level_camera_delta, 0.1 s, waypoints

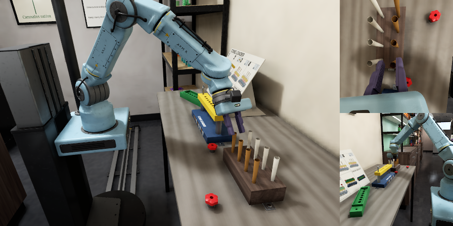R 172 304 538, 19 83 -53, -94 0 -34, 25. Base. Camera 428, -2 40 91, 100 4 0

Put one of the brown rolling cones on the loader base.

R503511502 B500500500
